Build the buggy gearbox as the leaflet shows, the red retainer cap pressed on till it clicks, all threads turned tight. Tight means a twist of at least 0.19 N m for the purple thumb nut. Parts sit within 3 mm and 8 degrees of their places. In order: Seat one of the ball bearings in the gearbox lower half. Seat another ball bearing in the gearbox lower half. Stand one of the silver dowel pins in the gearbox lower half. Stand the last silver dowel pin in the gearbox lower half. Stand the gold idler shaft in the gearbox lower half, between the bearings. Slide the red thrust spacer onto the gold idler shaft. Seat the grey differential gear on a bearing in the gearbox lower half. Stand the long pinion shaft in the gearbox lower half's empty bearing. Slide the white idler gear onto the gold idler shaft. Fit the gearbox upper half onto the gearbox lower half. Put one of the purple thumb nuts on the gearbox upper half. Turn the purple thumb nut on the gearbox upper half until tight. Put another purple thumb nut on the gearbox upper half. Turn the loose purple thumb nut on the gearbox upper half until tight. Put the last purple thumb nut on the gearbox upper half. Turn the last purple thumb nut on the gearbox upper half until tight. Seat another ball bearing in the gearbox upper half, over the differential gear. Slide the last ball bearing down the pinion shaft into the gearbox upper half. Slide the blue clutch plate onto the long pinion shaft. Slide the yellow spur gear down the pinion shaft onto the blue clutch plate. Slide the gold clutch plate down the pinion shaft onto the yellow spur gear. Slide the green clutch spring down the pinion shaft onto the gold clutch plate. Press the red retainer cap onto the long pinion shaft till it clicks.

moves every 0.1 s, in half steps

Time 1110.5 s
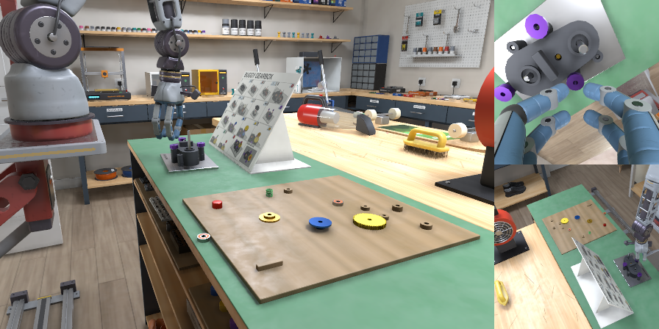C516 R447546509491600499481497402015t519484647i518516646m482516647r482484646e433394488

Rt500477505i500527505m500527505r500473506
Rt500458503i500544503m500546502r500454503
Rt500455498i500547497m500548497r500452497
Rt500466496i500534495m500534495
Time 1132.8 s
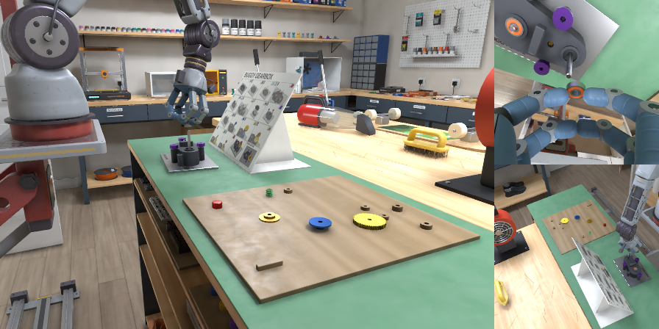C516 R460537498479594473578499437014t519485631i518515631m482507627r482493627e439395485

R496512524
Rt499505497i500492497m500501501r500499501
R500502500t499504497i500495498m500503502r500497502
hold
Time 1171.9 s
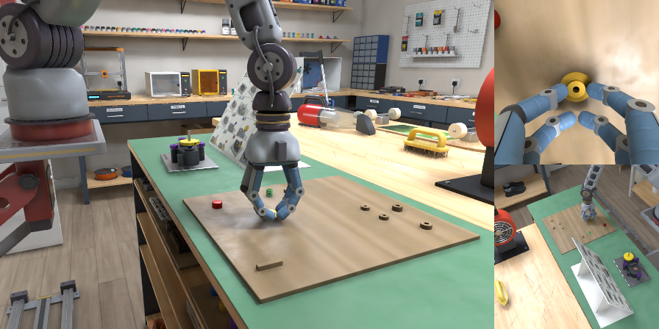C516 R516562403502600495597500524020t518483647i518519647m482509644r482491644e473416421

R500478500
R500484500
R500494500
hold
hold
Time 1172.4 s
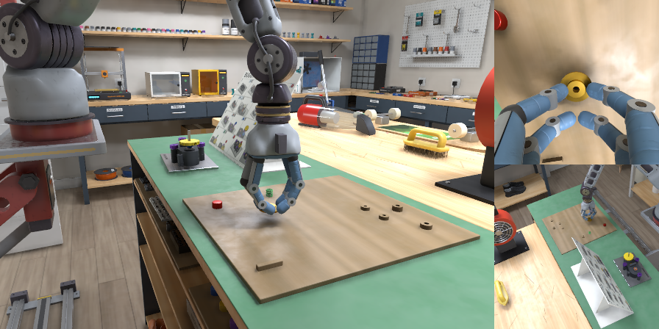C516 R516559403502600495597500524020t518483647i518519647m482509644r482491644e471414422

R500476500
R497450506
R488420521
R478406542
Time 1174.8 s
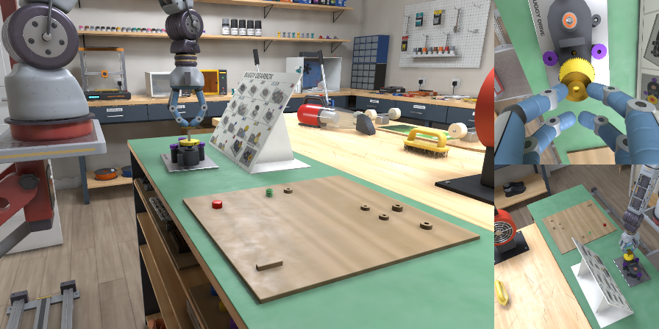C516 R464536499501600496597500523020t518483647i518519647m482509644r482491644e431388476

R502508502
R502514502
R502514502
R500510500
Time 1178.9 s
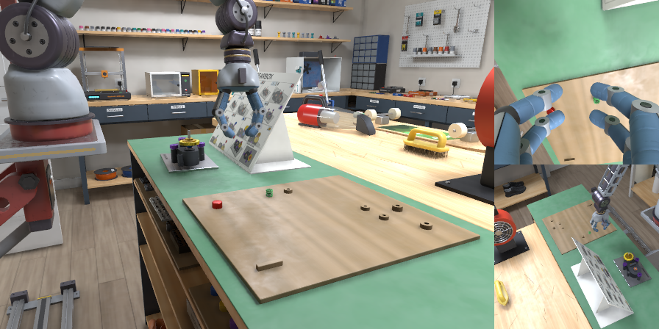C516 R503534451504599486597500524031t518477646i518524647m482523646r482477647e448392456

R580530402490498497500
R571548413
R556566431494500499500
R538570454494500499500
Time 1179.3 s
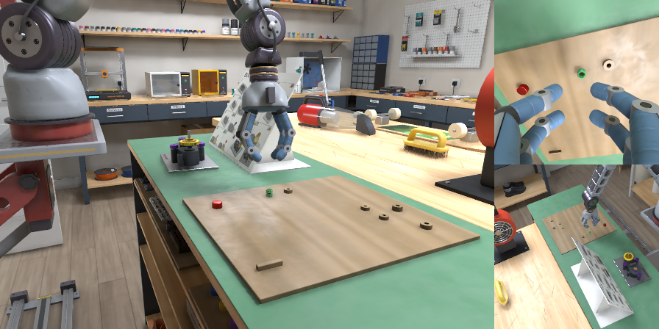C516 R516545435504598481597501524031t518477646i518524647m482523646r482477647e462401448

R520562476
R507542491
R504520500
hold
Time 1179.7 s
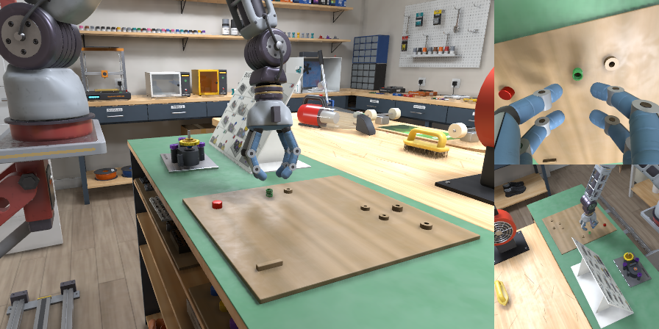C516 R518552433504598480597500524031t518477646i518524647m482523646r482477647e470408446

hold
hold
R500512500t500502500i500497500m500498500r500502500
R500524500t500503499i500495499m500495499r500506498
R502536500t500501500i500499500m500499500r500502500
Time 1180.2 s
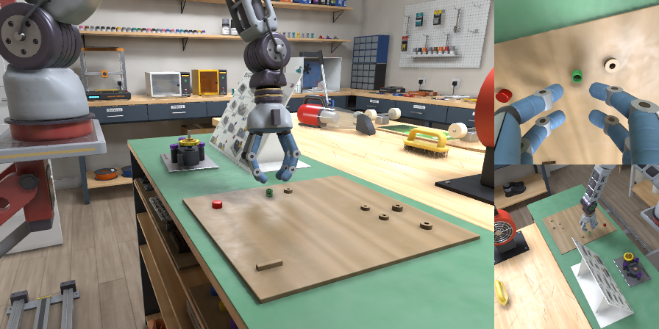C516 R518555433505598480597500524027t518478646i518522646m482522646r482479646e471409446

R502540500t500501500i500499500m500499500r500502500
R502536502t500504500i500494499m500495499r500505499
R500526502t501500500i500499500m500499500r500501500
Rt500499500i500501500m500501500r500498500
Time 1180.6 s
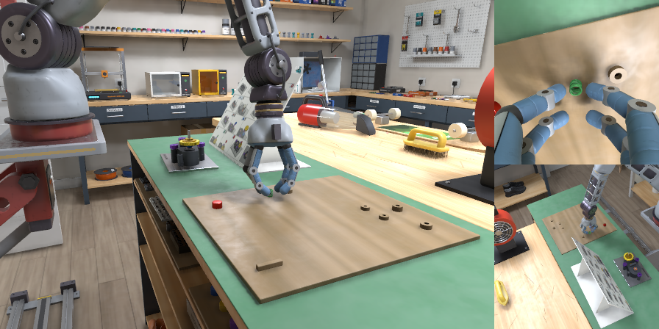C516 R518562433505598480597500524021t518481646i518518646m482518646r482483646e476414446

R500504500i500503501m500503501
hold
hold
Rt500501500i500498500m500499500r500501500
Rt500504500i500495500m500495500r500504500
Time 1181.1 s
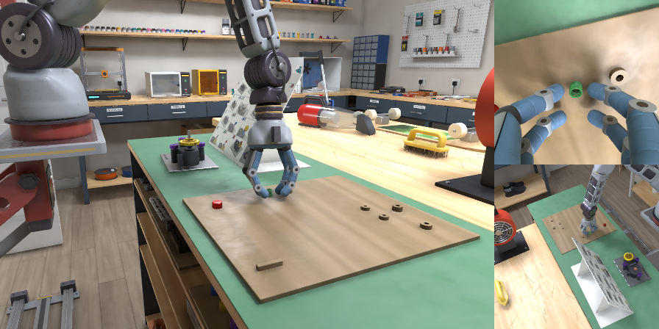C516 R518562433505598480597500524025t518479646i518520647m482521646r482480646e476415446

Ri500495500
Rt500504500i500495500m500495500r500504500
Rt500504500i500495500m500495500r500504500
Rt500504500i500495500m500495500r500504500
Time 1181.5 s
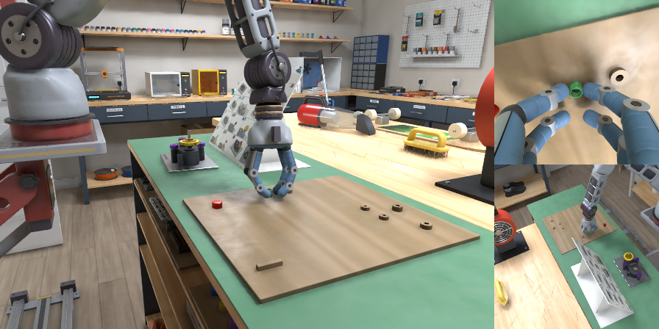C516 R518562433505598480597500524015t518484646i518515647m482515647r482484646e476415446

Rt500504500i500495500m500495500r500504500
Rt500499500i500499500m500495500r500504500
Rm500495500r500504500
Rm500495500r500504500
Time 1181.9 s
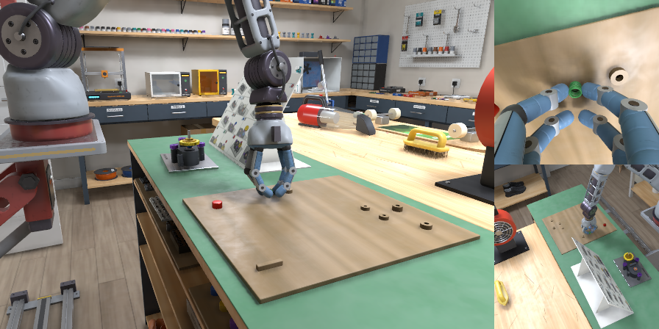C516 R518562433505598480597500524013t518484647i518513647m482509647r482488646e476415446

Rm500495500r500504500
Rm500496500r500504500
Rr500504500
Rt500501500i500497499m500498499r500501500
Rt500504499i500492497m500493497r500506497
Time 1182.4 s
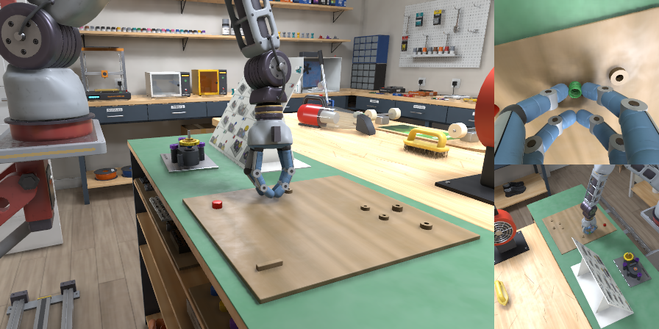C516 R518562433505598480597500524013t518484646i518513647m482506647r482492647e476415446

hold
Rt500505498i500493497m500492496r500507497
R500492500m500493497
R500484500
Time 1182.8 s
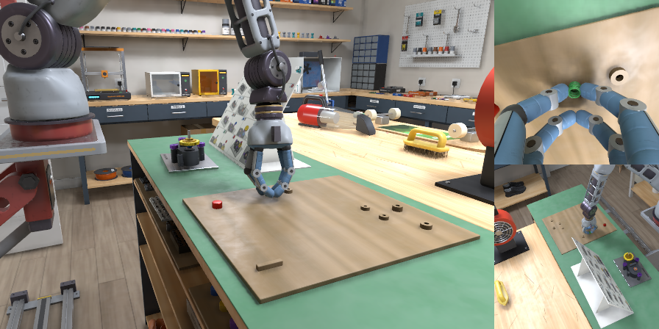C516 R518562433505598480597500524010t518485646i518511646m482505646r482492646e476414446

R500476500
R500476500
R500484500
hold
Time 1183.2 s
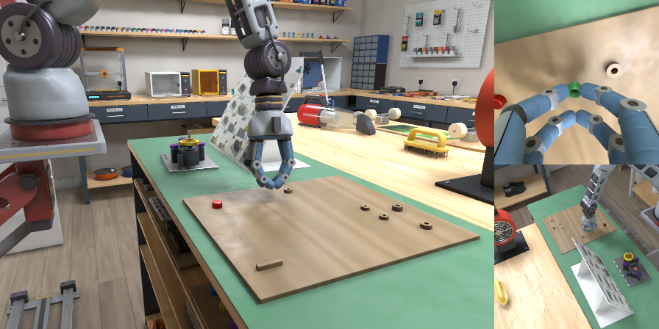C516 R518557433505598480597500524010t518485646i518511646m482505647r482492646e473411446

R500500500
hold
R500496500
R500478500
R496456504
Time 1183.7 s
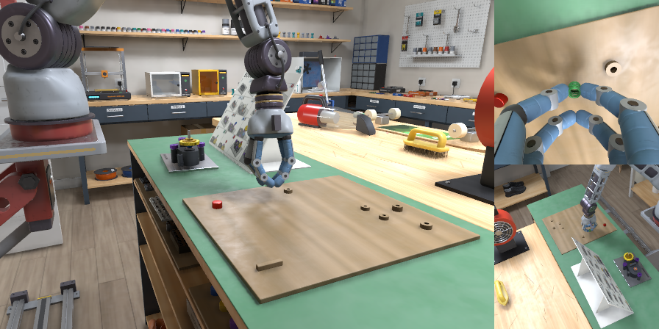C516 R518556433505598480597500524010t518485646i518511646m482505647r482493646e472410446

R487430515
R477412530
R456410552
R440424572
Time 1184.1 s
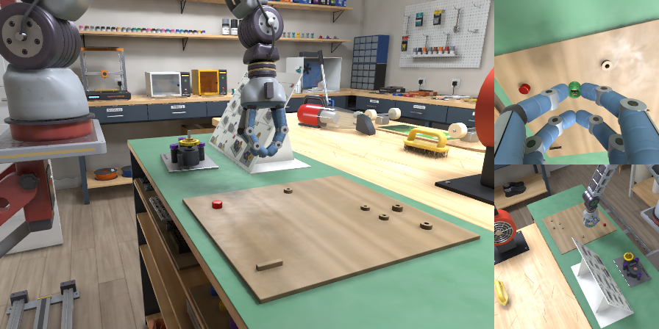C516 R514541437505598480597500524010t518485646i518511646m482505647r482493646e458398450

R428446589
R422464597
R419480602
R417490602502502500500
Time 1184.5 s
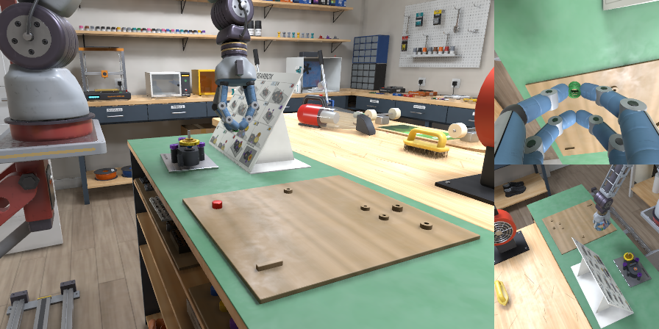C516 R499531456505598480597500524010t518485646i518511646m482505647r482493646e443390459

R417500602
R415502602
R417506604
R417508602
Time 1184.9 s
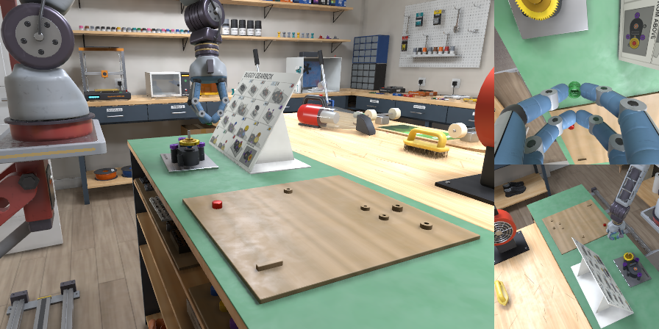C516 R482530478506598480597499524010t518485646i518511646m482505647r482492646e434388469

R424514593500502502500
R435516582
R455524558
R471526535502500502500
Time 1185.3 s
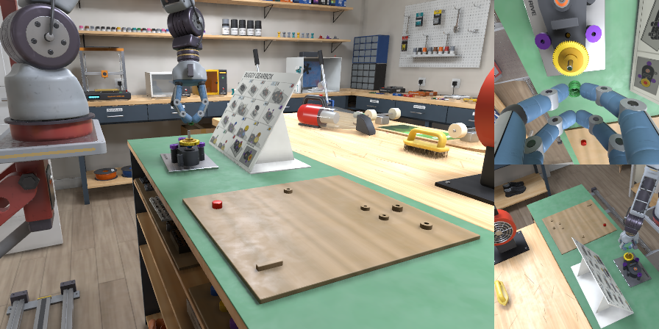C516 R466533497506598480597499523010t518485646i518511646m482505647r482492646e430389479

R487518517
R497508506
hold
hold
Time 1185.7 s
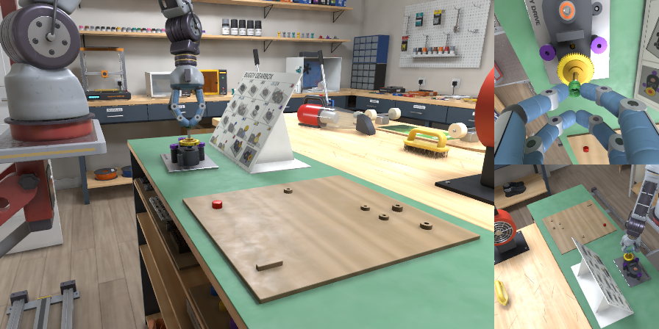C516 R464536500505598480597500523010t518485646i518511646m482505647r482493646e431390482

R502502502496500498500
R504506504492500499500
R502510502494500499500
R500512500
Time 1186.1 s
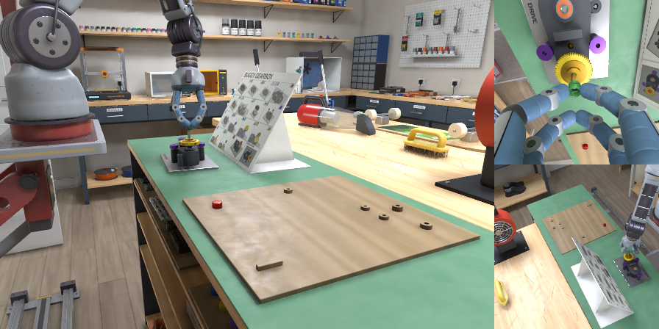C516 R465537500506597477597500523010t518485646i518511646m482505647r482493646e432391484

hold
hold
hold
Rt500505498i500495498
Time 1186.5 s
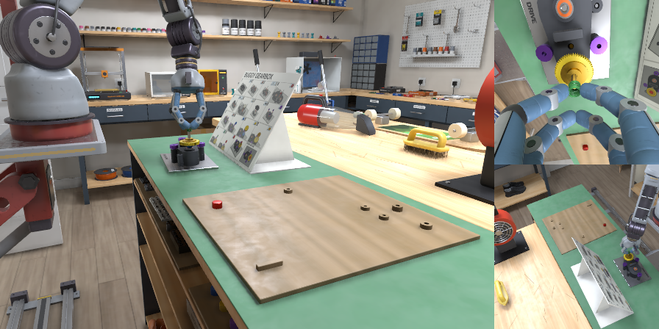C516 R465538500506597477597500523010t518485646i518511646m482505647r482492646e432392485

R500502500
R500510500
R500520500
R500524500
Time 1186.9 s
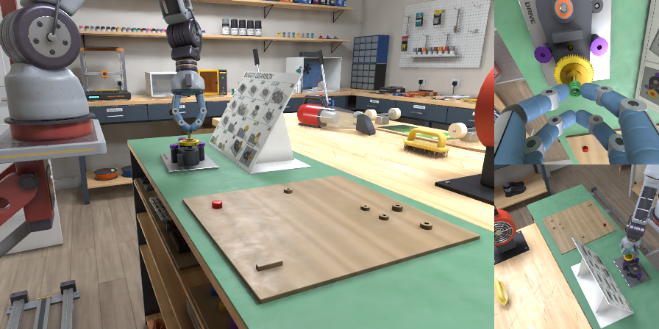C516 R465540500506597477597499523010t518485646i518512646m482505647r482493646e434393486

R500522500
R500514500
hold
hold
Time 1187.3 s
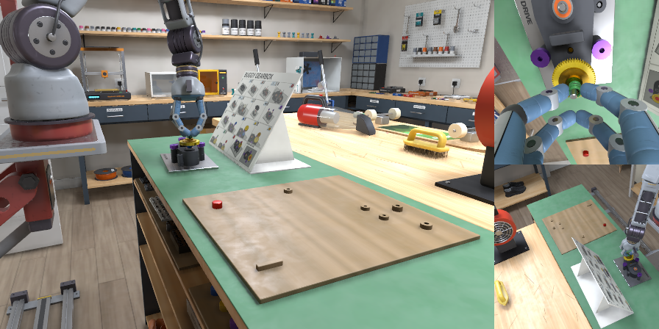C516 R465543500506597477597500523010t518485646i518512646m482505647r482492646e436395488

hold
Rt500503499i500495499m500495498r500505498
Rt500501500i500498500m500498500r500502500
Rt500499500i500501500m500501500r500499500
hold
Rm500501499r500499499
Rt500499500i500501500r500499500
Rt500497500i500503500m500503500r500497500
Rt500492500i500507500m500508500r500491500
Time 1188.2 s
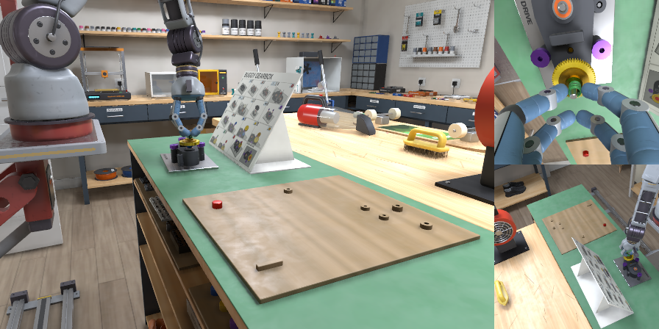C516 R465543500506597477597500523015t518483646i518514647m482507646r482490646e436395488

Rt500491500i500509500m500514500r500487500
Rt500494500m500514500
Rt500498500
Rt500501500
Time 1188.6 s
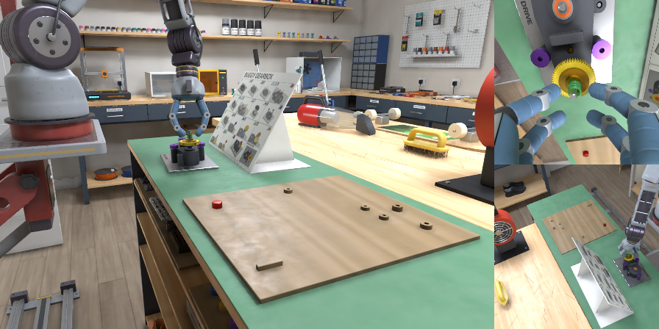C516 R465543500506597477597500523031t518475646i518522647m482521646r482478646e436395488

Rt500502500
hold
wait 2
R500496500
R500478500
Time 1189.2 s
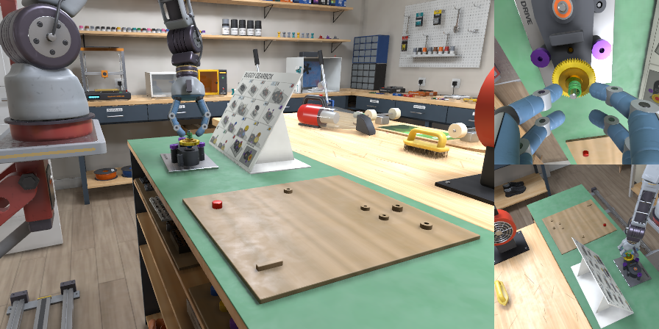C516 R465543500506597477597500523030t518476646i518523647m482523647r482477646e436395488

R501460494
R511450463
R523454426502500502500
R533466395504500502500
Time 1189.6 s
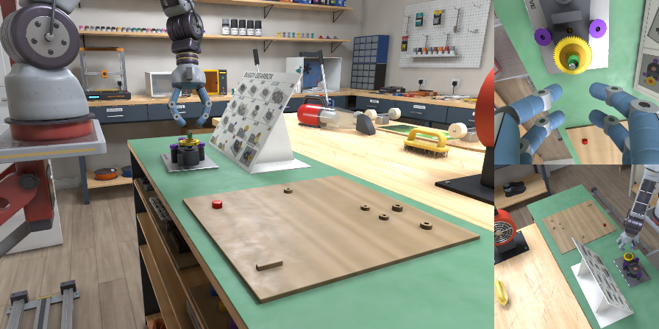C516 R467534492506597478597500523030t518476646i518523647m482523647r482477646e431389478

R537480380504500502500
R539490372504500502500
R541496370504500500500
R541500370504500500500
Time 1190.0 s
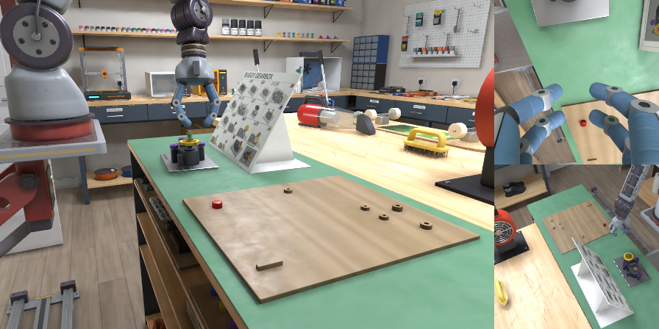C516 R475531466504598482597500523030t518476646i518523647m482523647r482477646e431386462

R541502372504498502500
R543508372504498502500
R541516372504500500500
R541532374504500500500
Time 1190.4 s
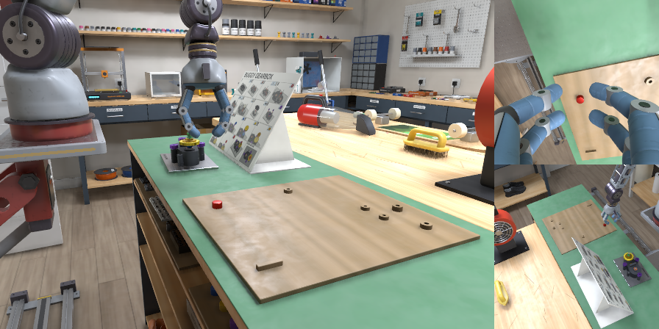C516 R484533439503599486597500524030t518476646i518523647m482523647r482477646e437387448

R538548382504498502500
R532568405
R522580432502500500500
R515574463
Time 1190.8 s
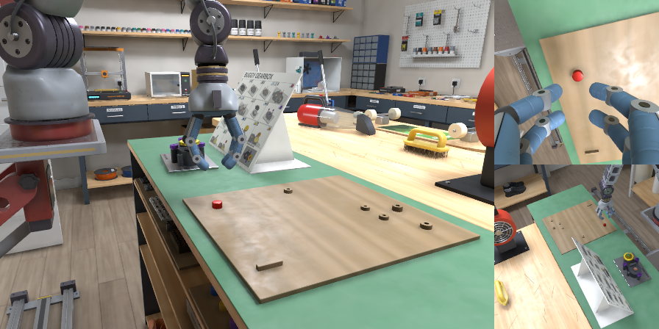C516 R490545419502599489597500524030t518476646i518523647m482523647r482477646e453396434

R507558483
R502532496500500500500
hold
hold
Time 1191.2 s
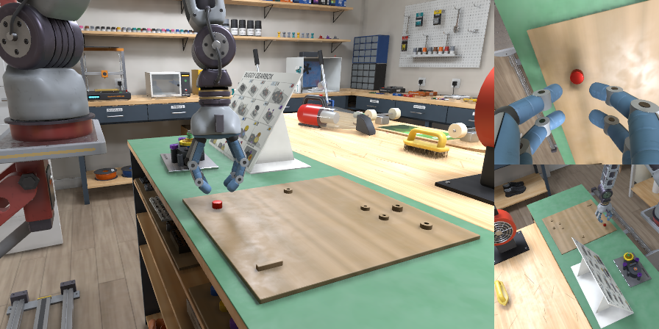C516 R490553416502599490597500524030t518476646i518523647m482523647r482477646e460401431

hold
R502512500
R502524500
R502538500
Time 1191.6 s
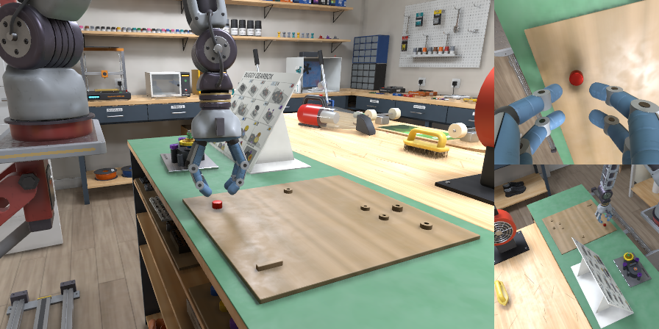C516 R491556416502599490597500524030t518476646i518523647m482523647r482477646e462403430

R500540500
R500536502
R500526502
R502514500
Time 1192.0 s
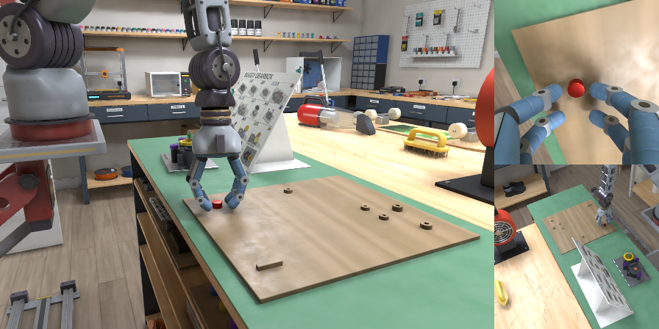C516 R491563417502599490597500524030t518476646i518523647m482523647r482477646e468409429

hold
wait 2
Rt500502500i500497500m500497500r500503500
Rt500504500i500496500m500495500r500505500
Ri500496500
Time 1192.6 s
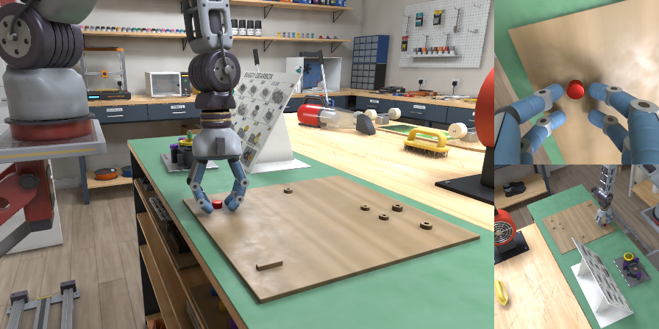C516 R491564417503599490597500524027t518478646i518521646m482521647r482479646e469409429

Rt500504500i500495500m500495500r500505500
Rt500504500i500495500m500495500r500505500
Rt500504500m500495500r500505500
Rt500504500i500495500m500495500r500505500
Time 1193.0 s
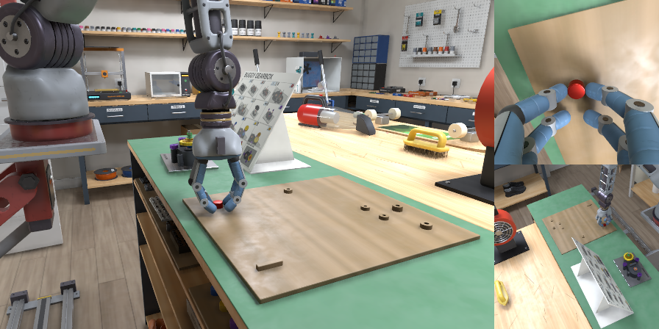C516 R491564417503599490597500524019t518483646i518518647m482515647r482485647e469409429

Rt500499500i500499500m500495500r500505500
Rt500502499i500494498m500496498r500504498
Rt500506498i500489496m500493496r500507496
Rt500508497i500488495m500492496r500508496
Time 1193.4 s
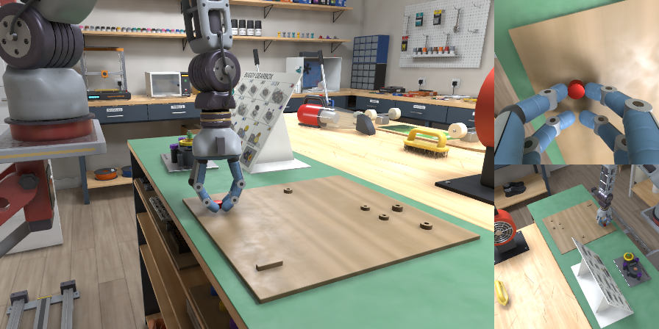C516 R491564416502599490597500524016t518483646i518516646m482509645r482491645e469409429

Rt500509497i500488496m500493497r500507497
R500496500t500508497
R500488500
R500480500
